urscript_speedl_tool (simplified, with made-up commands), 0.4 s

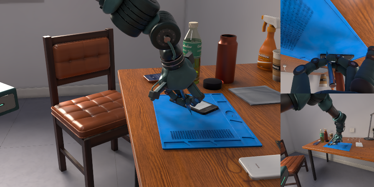R 132 355 824, 32 89 31, -70 0 71, 0, tips 0 -10 127, 35 104 128, 12 6 130, -12 6 130, -35 90 140. Camera 404, 0 37 93, 100 1 0

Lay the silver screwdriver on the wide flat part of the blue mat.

speedl(in_tool([0.035, 0.004, 0.004, 0.00, 0.29, 0.00]), a=5)
rq_move(254)
set_thumb([0.000, 0.000, 0.000])
set_index([0.000, 0.000, 0.000])
set_middle([0.000, 0.000, 0.000])
set_ring([0.000, 0.003, 0.000])
set_little([0.000, 0.000, 0.000])
